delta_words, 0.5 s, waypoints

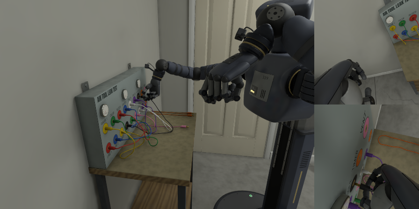R -98 352 1051, -63 46 -63, 16 87 47, 2, tips 18 35 106, 19 57 108, 7 46 62, -10 43 56, -22 42 51. L 156 181 462, 0 100 0, 99 0 15, 11, tips 18 -28 106, 17 -66 108, 6 -43 74, -10 -40 66, -22 -39 59. Base. Camera 1369, -2 35 94, 100 5 0

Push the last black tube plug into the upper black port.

R left 8 down 2 away 2 tipaway 0 close 2t502512494i503488492m500500500r500500500l500500500 L right 1 open 1t500500500i500501500m500500500r500500499l500500500 B500500500
